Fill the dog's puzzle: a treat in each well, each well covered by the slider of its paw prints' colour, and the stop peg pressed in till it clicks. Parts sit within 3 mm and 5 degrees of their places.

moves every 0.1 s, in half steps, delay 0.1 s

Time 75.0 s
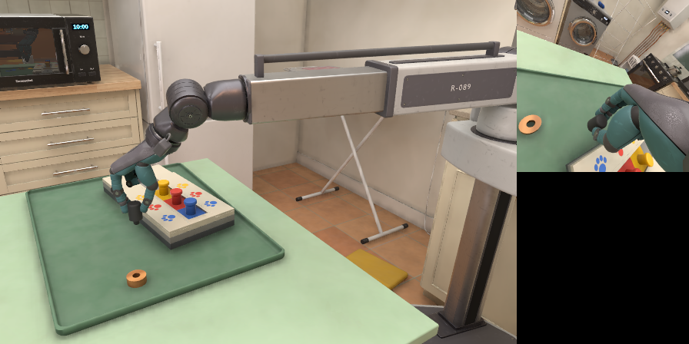C523 R444591428500600500402500517017t515531622i525564623m508562623r492529566l483531557e495541433

R476500606
R476500607
R478500607500502502500
R478500605
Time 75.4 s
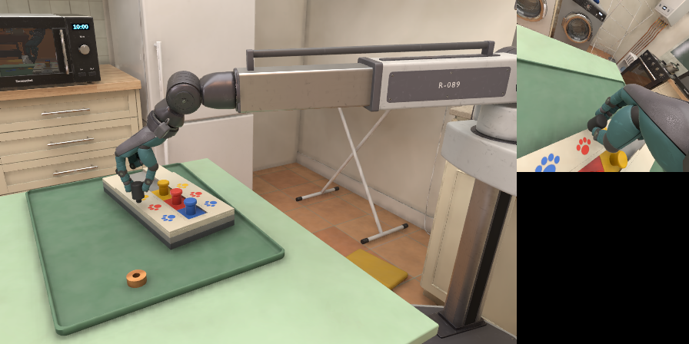C523 R439591452501600500402501517017t515531622i525564623m508562623r492528565l483531557e491541453

R478500605
R477502603
R478506599
R481512590
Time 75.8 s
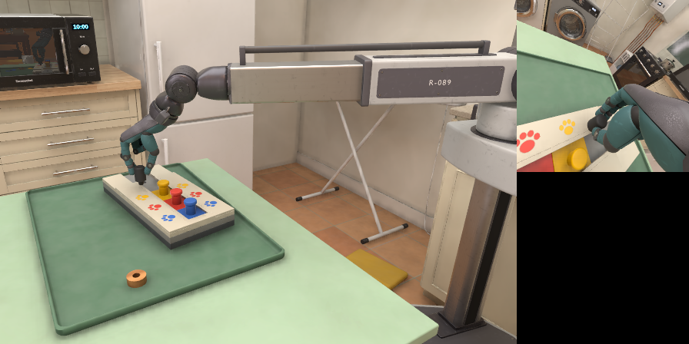C523 R434591475500600500402500518017t515531622i525564623m508562623r492528565l483531557e487541473

R485514565t505532484
R490514541
R496510517
hold
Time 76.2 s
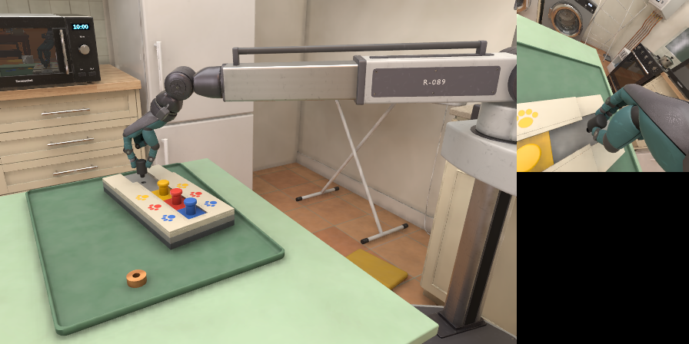C523 R431594490500600500402500518017t516531622i525564623m508562623r492528565l483531557e483544486

hold
hold
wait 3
R502498498
hold
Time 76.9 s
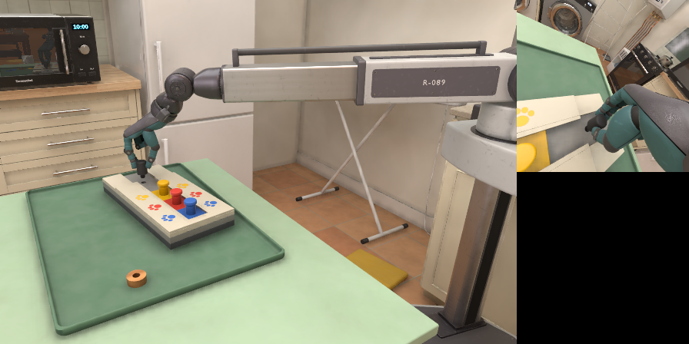C523 R431595490500600500402500518017t516531622i525564623m508562623r492528565l483531557e483544487

R500500500
hold
R498502500
R498510502498500500500
R501516504498500502500
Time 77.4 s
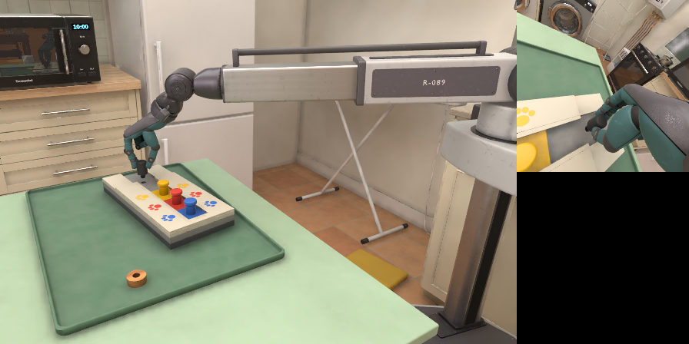C523 R431595490500600500402500518017t516531622i525564623m508562623r492528565l483531557e483544486

R501518504
R498516500
R498512500
R500510500
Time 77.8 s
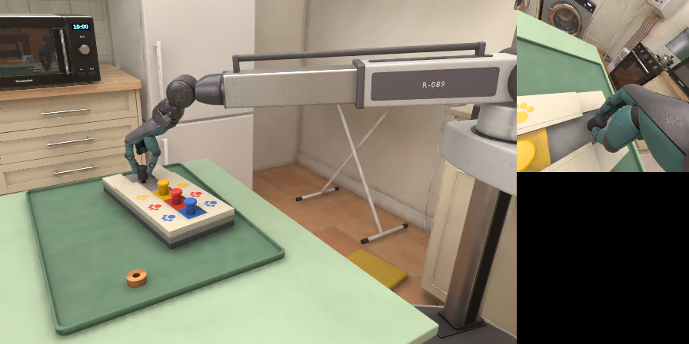C523 R431599491499600500402499518017t516531622i525564623m508562623r492528565l483531557e484548487

hold
hold
R500514498
R500522500
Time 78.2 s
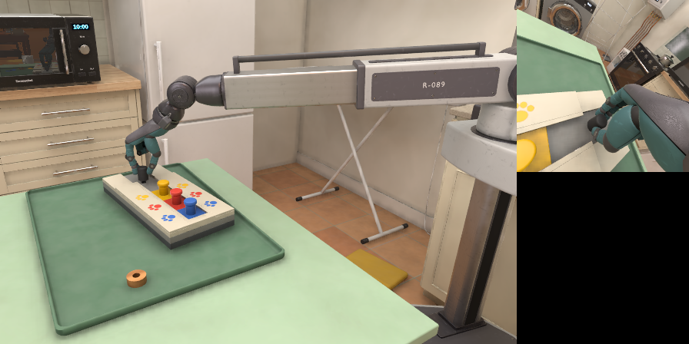C523 R431599491498600500402499518017t516531622i525564623m508562623r492528565l483531557e484548487

R500526500
R500528498
R498528498
hold
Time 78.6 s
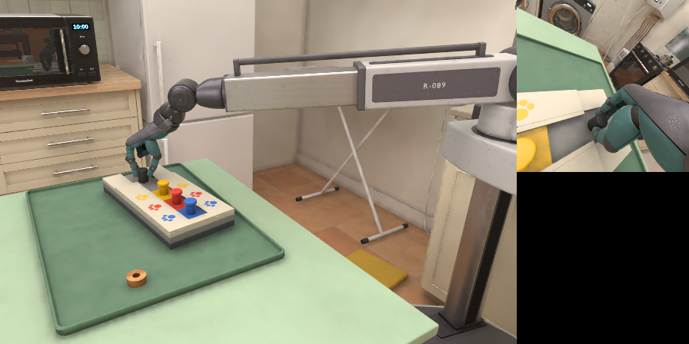C523 R431601491498600500402498518017t516531621i525564623m508562623r492528565l483531557e484550487

R500518500
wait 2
R500512500
R500506500
R500502500
R500498500
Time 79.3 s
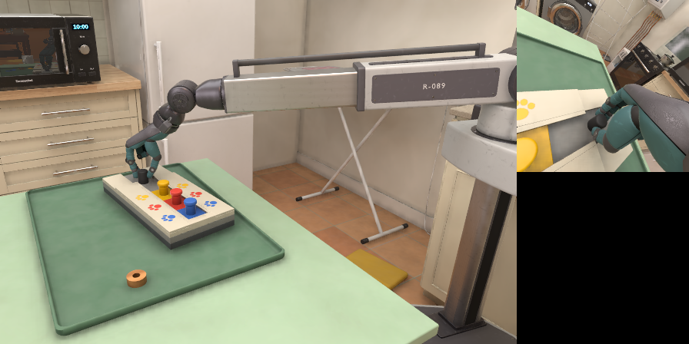C523 R431601491498600500402498518017t516531621i524564623m508562623r492528565l483531557e484550487

R500496500
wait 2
R500498500t501517494i498491498m498491496r500500499
R500500500t500501500i500501500m499500500r499500500
Rt500499500m500501500r499500500
Rr500500499
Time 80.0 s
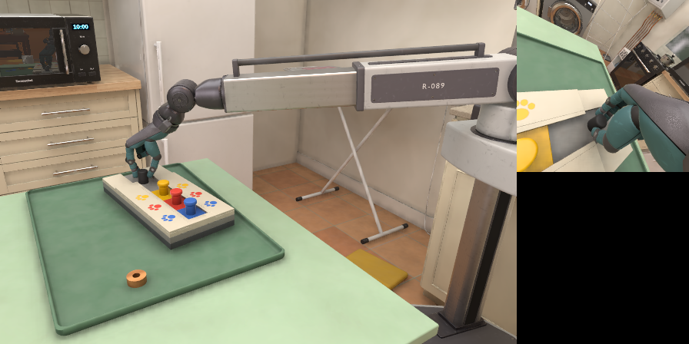C523 R431601491499600500402499518019t516530622i525566623m507563623r492528565l483531557e484550487

Rt500500499i500501500m501501500r501500500
Rt500499500
Rt500495500i500505500m501505500l500500501
Rt499492500i499508500m500510499r499500503l500500502
Rt499490500i499511500m499513499r499502506l499500509
Rt499492500i499509500r499502507l499500506
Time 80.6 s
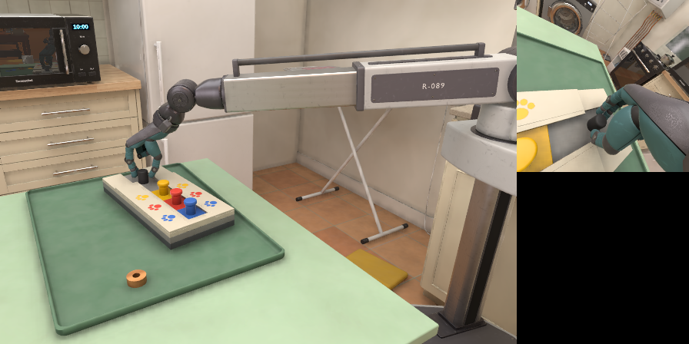C523 R431601491499600500402499518029t516525622i525571623m509569623r493528566l483531558e484550487

Rt499498500i500501500m498502500r499502506l499501509
R500490500t499497501i500501500m499500501l500501506
R500474500t499493501i500503500m499502501r500501503l500501506
R504448499t500491500i500508500m500507500r500501503
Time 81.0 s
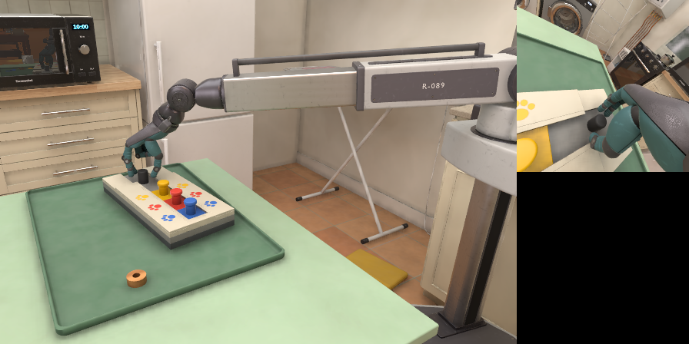C523 R431600491499600500402499518041t515520622i524577623m507576623r491531574l482531567e484549487

R512424499t500490500i500510500m500510500
R526416498t500490500i500511500m500511500
R540418497i500506499r500500501
R540434495
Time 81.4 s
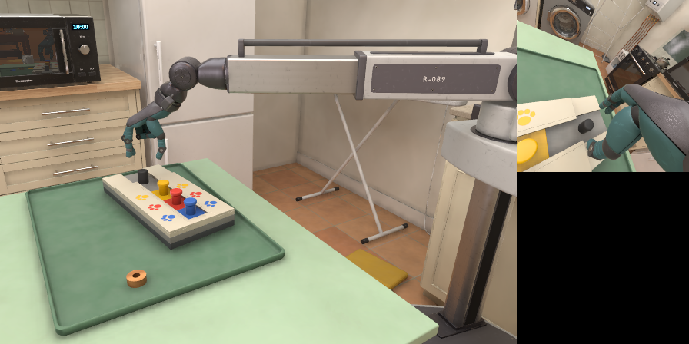C523 R433588491499600500402499518059t515511622i524586623m506584623r491532577l482532570e487537487

R528456498
R514476499
hold
hold
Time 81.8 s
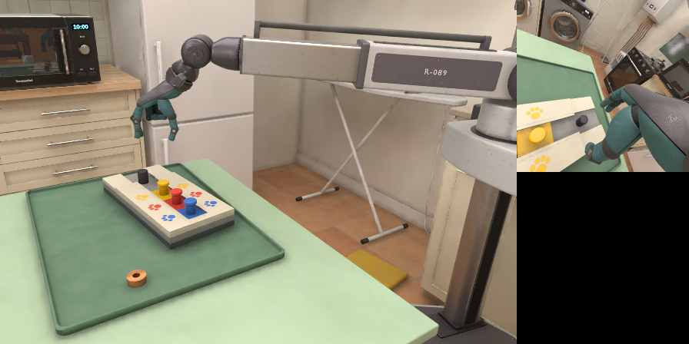C523 R441575490498600500402499518069t515505622i524590622m506590623r491532578l482532570e494527487

hold
hold
hold
hold
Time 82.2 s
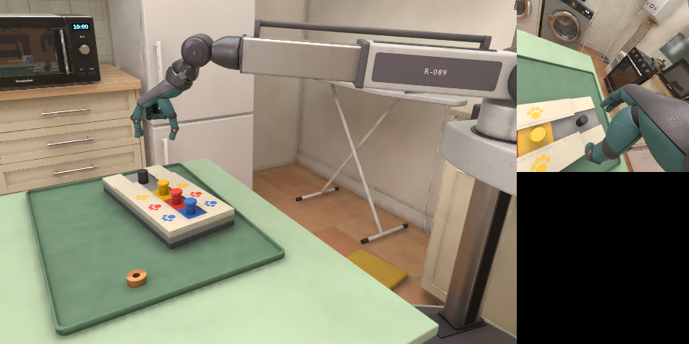C523 R441575490499600500402499518069t515505622i524590622m506590623r491532578l482532570e494527487

hold
hold
hold
hold
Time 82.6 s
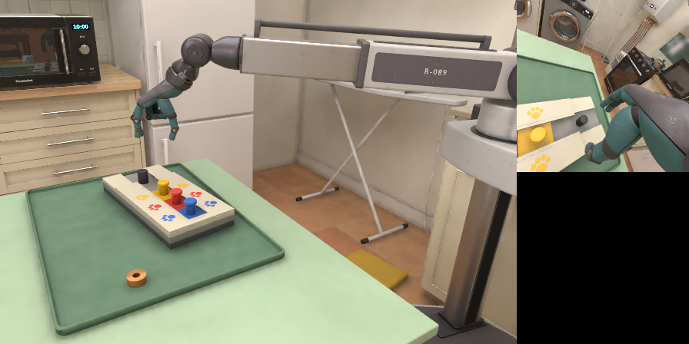C523 R441575490499600500402499518069t515505622i524590622m506590623r491532578l482532570e494527487

done
